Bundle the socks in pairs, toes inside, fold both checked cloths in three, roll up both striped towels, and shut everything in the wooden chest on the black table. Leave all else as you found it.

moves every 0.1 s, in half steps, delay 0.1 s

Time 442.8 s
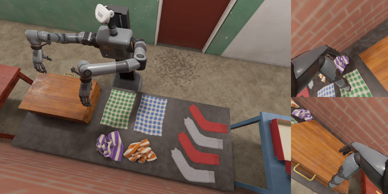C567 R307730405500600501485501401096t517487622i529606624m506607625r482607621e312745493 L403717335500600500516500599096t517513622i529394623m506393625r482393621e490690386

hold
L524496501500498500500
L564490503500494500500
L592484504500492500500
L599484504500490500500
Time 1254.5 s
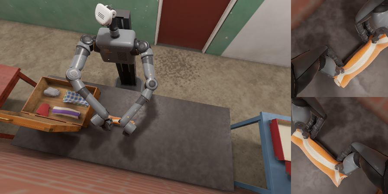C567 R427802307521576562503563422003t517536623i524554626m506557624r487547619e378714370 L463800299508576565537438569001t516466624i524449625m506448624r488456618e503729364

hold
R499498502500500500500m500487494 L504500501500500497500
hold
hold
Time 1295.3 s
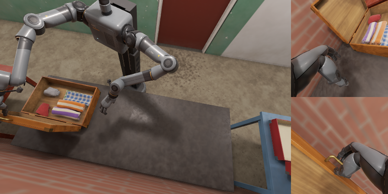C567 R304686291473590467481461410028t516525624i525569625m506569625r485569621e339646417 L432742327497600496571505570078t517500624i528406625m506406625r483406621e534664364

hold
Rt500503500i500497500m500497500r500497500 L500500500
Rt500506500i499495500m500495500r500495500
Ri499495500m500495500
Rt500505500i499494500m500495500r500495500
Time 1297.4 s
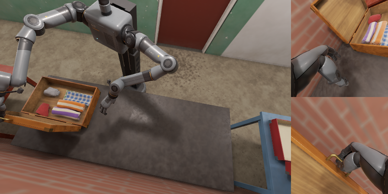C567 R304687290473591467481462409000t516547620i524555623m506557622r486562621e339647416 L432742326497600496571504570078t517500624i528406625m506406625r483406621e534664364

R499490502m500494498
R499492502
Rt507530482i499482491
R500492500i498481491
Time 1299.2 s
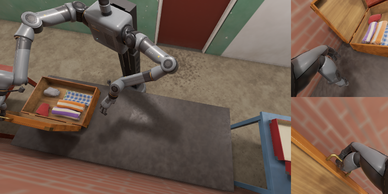C567 R304687293473589464481459411000t516547621i524554623m506555623r486562620e333644423 L432742326497600496571504570078t517500624i528406625m506406625r483406621e535664364

R509488553492502501500
R509488553492502501500
R507490552492500501500
R507490552492500501500
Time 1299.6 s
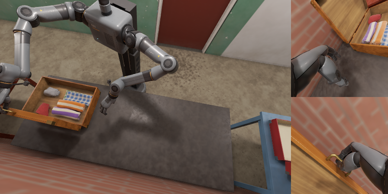C567 R306686303471587459482453413000t516547621i524554623m506555623r486562620e325645435 L432742326497600496571504570078t517500624i528406625m506406625r483406621e535664364

R508492555492502501500e475504551
R508492555492502501500e478502554
R508494555492502501500t508529483
R506494553492500501500
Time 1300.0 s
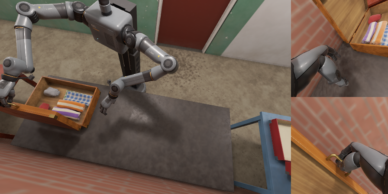C567 R309686312470584454483448416000t516547621i524554623m506555623r486562620e320647445 L432742326497600496571504570078t517500624i528406625m506406625r483406621e535664364

R506496553492500501500m500493496
R508496555492502501500
R506498556493502502500
R505500555494502501500
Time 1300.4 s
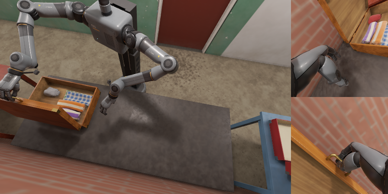C567 R311687321470581450484443419000t517547621i524554623m506555623r486561620e317650455 L432742326497600496571504570078t517500624i528406625m506406625r483406621e535664364

R506500553493502499500
R506502553492502501500
R506502553493502502500e495502547
R506504553494502501500t506532480e498498544
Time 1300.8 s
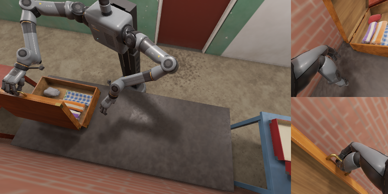C567 R313688330469578446484439422000t517547621i524554623m506555623r486561620e315652465 L432742326497600496571504570078t517500624i528406625m506406625r483406621e535664364

R506506553493502499500
R505506552493502499500
R503508554493502502500
R503508554493502502500
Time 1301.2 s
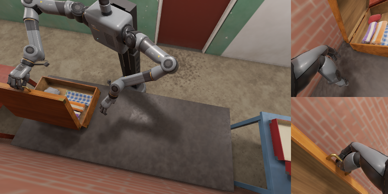C567 R315691339468575443485436425000t516548621i524554623m506555623r486561620e315653473 L432742326497600496571504570078t517500624i528406625m506406625r483406621e534664364

R503510554493502499500
R503510548493502499500
R500504536
R497498520i498480491
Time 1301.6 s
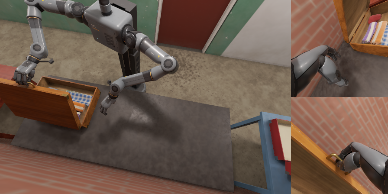C567 R316694347467573439485433427000t516548621i524554623m506555623r486561620e315655480 L432742326497600496571504570078t517500624i528406625m506406625r483406621e534664364

hold
hold
R501506524497502500500t507532480i498480490
R507516536494502501500
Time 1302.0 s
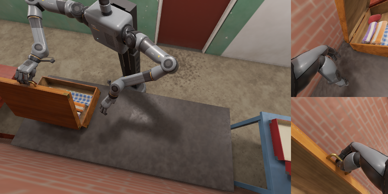C567 R317695349467572439485432428000t516548621i524555624m506555622r486561620e315655481 L432742326497600496571504570078t517500624i528406625m506406625r483406621e534664364

R509520543493500499500
R509522543493500499500
R508522542494500501500t507531481r500494498
R507522539494500501500
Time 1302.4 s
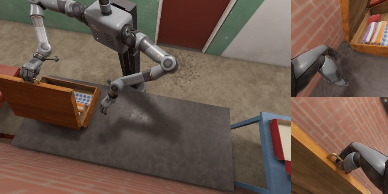C567 R319699357467569436486429431000t516549620i524555624m506555623r486561620e316656487 L432742327497600496571505570078t517500624i528406625m506406625r483406621e534664363

R507524539
R509526540497502500500 L500498503
R509526540494502501500
R509526540
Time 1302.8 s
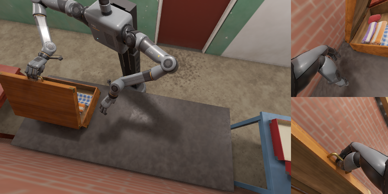C567 R320704364466566433486426434000t515550620i524555624m506555623r486560620e318656491 L432742327497600496571505570078t517500624i528406625m506406625r483406621e534664364

R509528537497500500500
R506528538496500499500i498479489
R507530536496500499500e504494514
R507530536497500500500e505496507
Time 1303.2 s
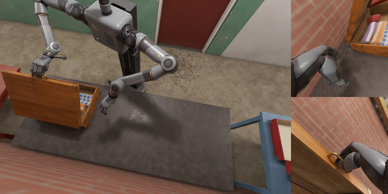C567 R321709371466564431487424436000t515551620i524555624m506556623r486559620e319655494 L432742327497600496571505570078t517500624i528406625m506406625r483406621e535664364

R507530536497500500500
R508532535496500499500
R507532533496500499500
R506534531496500499500
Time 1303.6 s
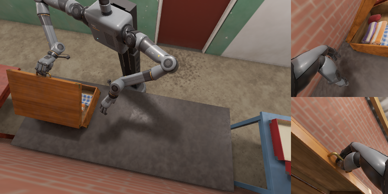C567 R323715377465562429488422438000t515551620i524555624m506556623r486559620e319656496 L432742327497600496571505570078t517500624i528406625m506406625r483406621e535664364

R505534529497502500500
R506534528497502500500
R504534527497500500500
R504536527497500500500
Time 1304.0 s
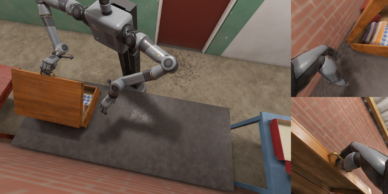C567 R324722383465559427488420441000t515551620i524555624m506556623r486559620e319658497 L432742327497600496571505570078t517500624i528406625m506406625r483406621e534664364

R504538524497502500500
R503538522497502500500
R502538520497500500500
R501536518497500500500
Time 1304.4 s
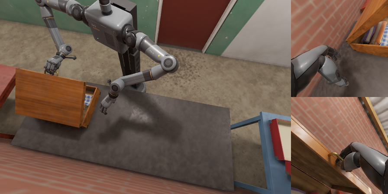C567 R325729389465556425489418444000t515551620i524555624m506556623r486559620e319662496 L432741327497600496571505570078t517500624i528406625m506406625r483406621e534664364

R501526511r500497499
R499512502
hold
hold
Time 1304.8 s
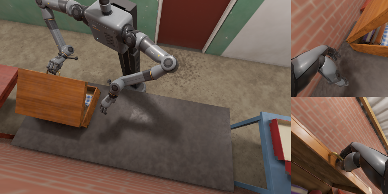C567 R326731390465556425489418444000t515551620i524555624m506556623r486558620e319664496 L432741327497600496571505570078t517500624i528406625m506406625r483406621e534664364

R501516508500502500500r500497499
R504528521r500497499
R504534527497500500500r500497499
R504536527
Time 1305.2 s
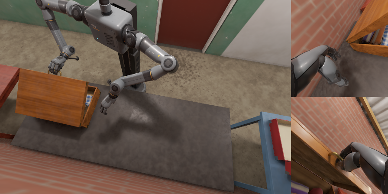C567 R327736393464555424489417445000t515551620i524555624m506556623r486559620e319666496 L432742326497600496571505570078t517500624i528406625m506406625r483406621e535664364

R504536524497500500500
R504536524496502502500
R504536521496502502500i498479489r500497499e497526490
R504538521497500500500e499526489
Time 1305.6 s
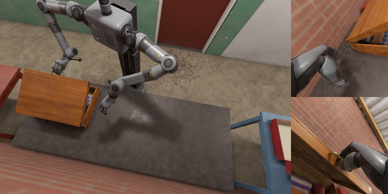C567 R327744397464553423489416447000t515551620i524555624m506556623r486559620e318672494 L432742327497600496571505570078t517500624i528406625m506406625r483406621e535664364

R503538518496500499500e499528489
R503540518
R502538517497502500500r500497499
R502538517496502502500r500497499
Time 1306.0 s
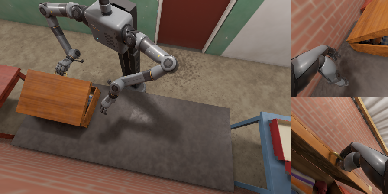C567 R328752401464551422489414449000t515551620i524555624m506556623r486558620e318678492 L432742327497600496571505570078t517500624i528406625m506406625r483406621e535664364

R503540515r500497499
R502538514497500500500
R500536513497500500500r500497499
R501532511r500497499
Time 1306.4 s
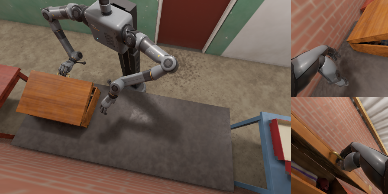C567 R328760403464549421490413451000t515551620i524555624m506556623r486558620e319686490 L432742327497600496571505570078t517500624i528406625m506406625r483406621e535664364

R503532510497502500500r500497499
R501532508r500497499
R501532508497500500500r500497499
R501530508r500497499
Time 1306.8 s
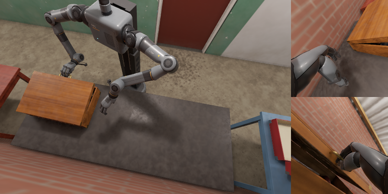C567 R329767405463547420491412453000t515551620i524555624m506556623r486558620e321692489 L432742327497600496571505570078t517500624i528406625m506406625r483406621e535664364

R501518506r500497499
R500506503498502499500r500497499
Ri498478489r500497499
Rr500497499
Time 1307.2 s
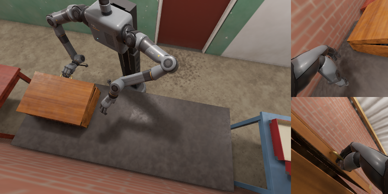C567 R329770405463546419490412454000t515551620i524555624m506556623r486558620e322694488 L432742327497600496571505570078t517500624i528406625m506406625r483406621e535664364

R500500503r500497499
R500510503r500497499
R499518504r500497499
R501522506497500500500e506518487
R501524506
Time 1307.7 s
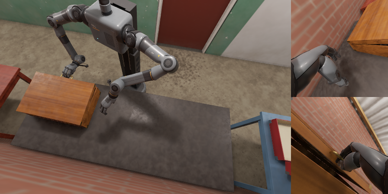C567 R329772405463546419490412454000t515551620i524555624m506556623r486557620e323697487 L432742327497600496571505570078t517500624i528406625m506406625r483406621e535664364

R500520503r500497499
R500514503
R500510503t507526484i498480490r500498500
R500512503t506520489i499484493m500494498r499499500
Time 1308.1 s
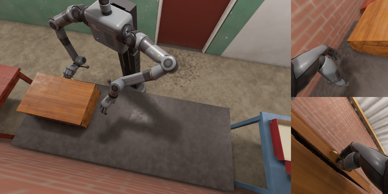C567 R329776406463545419491411455000t515551620i524555624m506556623r487557620e324700485 L432742327497600496571505570078t517500624i528406625m506406625r483406621e535664364

R500512503t506523486i498481491m500493497
R500510503t507527483i498479490m500492496r500497499
R500506503t506522487i499482492m500494497r500498500
Rt506522487m500493497
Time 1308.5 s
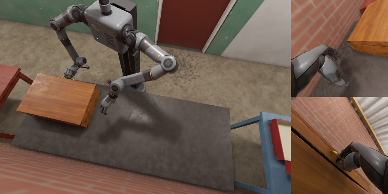C567 R329778406463545419491411455000t515551620i524555624m506556623r487557620e325701485 L432742327497600496571505570078t517500624i528406625m506406625r483406621e535664364

Rt507526484i498480490m500492496r500497499
Rt507529481i498478489m500491496r500496499
hold
R500502503
R500504503r500496499
R500504503
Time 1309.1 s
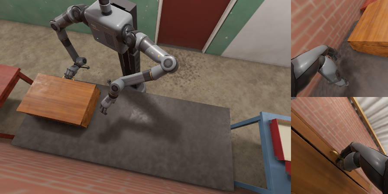C567 R329779406463545419491411455000t515552620i524554624m506557623r487556621e325702485 L432742327497600496571505570078t517500624i528406625m506406625r483406621e535664364

R500504503
R500506503
R500506503r500496498
hold
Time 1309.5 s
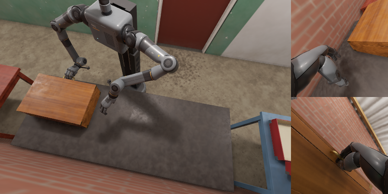C567 R329780406463545419491411455000t515552620i524554624m506557623r487556621e325703485 L432742327497600496571505570078t517500624i528406625m506406625r483406621e535664364

Rt508529481
Rr500497499
Rr500497499
Rt506522487i499483492m500493497r500498499
Rt502508496i500494498m500498499r500499500
Rt500499500i500501500m500501500r500500499
Rt500499500i500501500m500501500r500501500
Rt500499500i500501500m500502500r500502500
Rt500499500i500501500m500503500r500502500
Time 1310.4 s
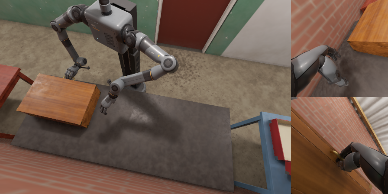C567 R329781406463545419491411455000t515549620i524557625m506558624r486558621e325703485 L432742327497600496571505570078t517500624i528406625m506406625r483406621e534664364

Rt500492500i500505499m500506500r500505499
Rt501482502i501510500m500511501r499507499
Rt501475503i501516500m500516501r499513499
Rt501475503i502518501m500516501r499513500
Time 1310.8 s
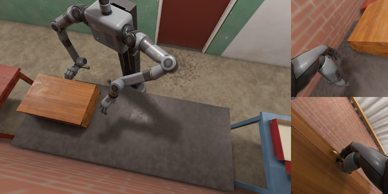C567 R329780406463545419490411455010t515538621i525562624m506567624r486564620e325703485 L432742327497600496571505570078t517500624i528406625m506406625r483406621e534664364

Ri502518501m500510500r499512501
Ri502517501
Rt501496500i502516500
Ri502517501m500499500
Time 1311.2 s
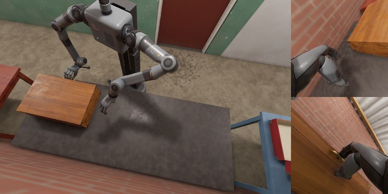C567 R329781408463545419490411455041t516518624i526572624m506579625r485577621e326703485 L432741327497600496571505570078t517500624i528406625m506406625r483406621e534664364

Ri502517501m500498500
Ri502517501
R499496489i502517501
R499494489i502517501
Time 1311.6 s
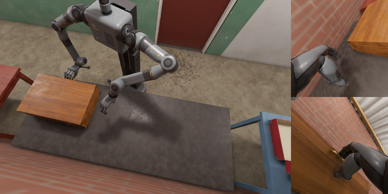C567 R329781408463545419491411455043t517517624i526575624m506577624r485577621e326703485 L432741327497600496571505570078t517500624i528406625m506406625r483406621e534664364

R500494490i502518501
R500492490
R500492490i502518500
R499492489
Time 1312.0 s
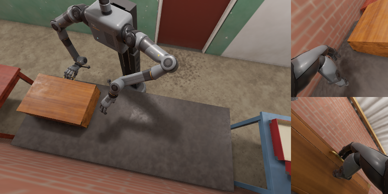C567 R330780408463545419491411455044t517517624i526577625m506577624r485577621e325702486 L432741327497600496571505570078t517500624i528406625m506406625r483406621e534664364

R499494492
R499492492
R499492492
R501490493
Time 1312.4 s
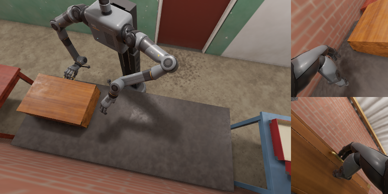C567 R330779409463545419491411455045t517517624i527579625m506577624r485578621e325702486 L432741327497600496571505570078t517500624i528406625m506406625r483406621e535664364

R499492494
R499492494
Ri501510500
R500498497i499493500
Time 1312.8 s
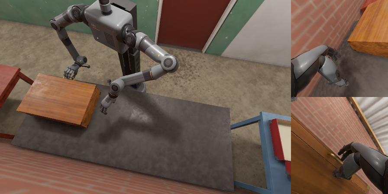C567 R330778408463545419491411455052t517517624i528593624m506577624r485578621e325701486 L432742327497600496571505570078t517500624i528406625m506406625r483406621e535664364

R502496504i499486500
Ri499486500
R502496507 L499498502
R504494508
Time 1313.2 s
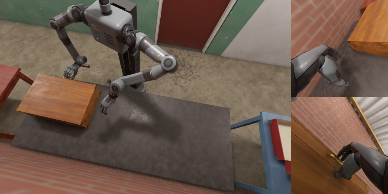C567 R330777409463545419491411455045t517517624i526578625m506577624r485578621e324700487 L432741327497600496571505570078t517500624i528406625m506406625r483406621e535664364

R507492511
R509490517499500502500i500499500
R510488523 L502500501
R512486527
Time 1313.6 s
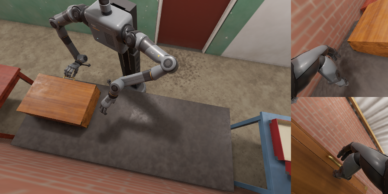C567 R332775412463545419491411455044t517517624i526577625m506577624r485578621e324698489 L432742327497600496571505570078t517500624i528406625m506406625r483406621e534664364

R513484526
R508490516
hold
R500500500
